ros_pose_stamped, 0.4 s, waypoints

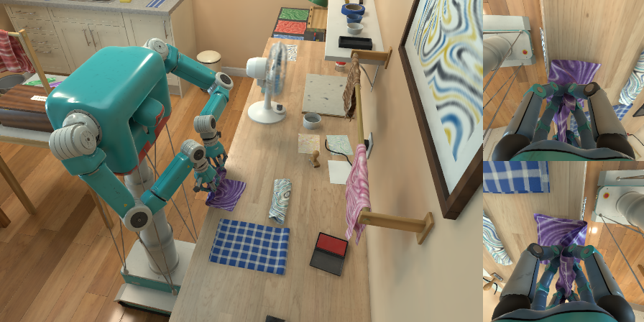R 350 -47 1001, 24 10 -97, -70 70 -10, 5, tips 0 -9 121, 5 0 119, 0 9 121, -10 0 121. L 345 77 998, 25 -8 -97, 69 72 12, 5, tips 0 10 122, 7 0 120, 0 -8 121, -11 0 122. Base. Camera 669 -909 2011, -16 71 -69, 98 22 -1
right_pose: {position: {x: 0.3499, y: -0.0472, z: 1.0009}, orientation: {x: -0.386, y: 0.913, z: -0.002, w: 0.130}}
right_gripper: {position: 0.0046}
right_thumb: {thumb_x: 0.0000, thumb_y: -0.0090, thumb_z: 0.1208}
right_index: {index_x: 0.0053, index_y: 0.0000, index_z: 0.1190}
right_middle: {middle_x: 0.0000, middle_y: 0.0090, middle_z: 0.1207}
right_ring: {ring_x: -0.0097, ring_y: 0.0000, ring_z: 0.1207}
left_pose: {position: {x: 0.3449, y: 0.0768, z: 0.9984}, orientation: {x: 0.377, y: 0.917, z: 0.012, w: 0.129}}
left_gripper: {position: 0.0048}
left_thumb: {thumb_x: 0.0000, thumb_y: 0.0101, thumb_z: 0.1216}
left_index: {index_x: 0.0067, index_y: 0.0000, index_z: 0.1200}
left_middle: {middle_x: 0.0000, middle_y: -0.0081, middle_z: 0.1213}
left_ring: {ring_x: -0.0110, ring_y: 0.0000, ring_z: 0.1222}
base: {forward: 0.0000, left: 0.0000, turn_left: 0.000}

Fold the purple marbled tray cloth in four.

right_pose: {position: {x: 0.3691, y: -0.0479, z: 0.9862}, orientation: {x: -0.386, y: 0.916, z: 0.006, w: 0.106}}
right_gripper: {position: 0.0000}
right_thumb: {thumb_x: 0.0000, thumb_y: -0.0004, thumb_z: 0.1157}
right_index: {index_x: -0.0055, index_y: 0.0000, index_z: 0.1117}
right_middle: {middle_x: 0.0000, middle_y: -0.0055, middle_z: 0.1115}
right_ring: {ring_x: 0.0048, ring_y: 0.0000, ring_z: 0.1115}
left_pose: {position: {x: 0.3648, y: 0.0763, z: 0.9846}, orientation: {x: 0.376, y: 0.921, z: -0.001, w: 0.102}}
left_gripper: {position: 0.0000}
left_thumb: {thumb_x: 0.0000, thumb_y: 0.0062, thumb_z: 0.1196}
left_index: {index_x: 0.0044, index_y: 0.0000, index_z: 0.1189}
left_middle: {middle_x: 0.0000, middle_y: -0.0041, middle_z: 0.1189}
left_ring: {ring_x: -0.0041, ring_y: 0.0000, ring_z: 0.1188}
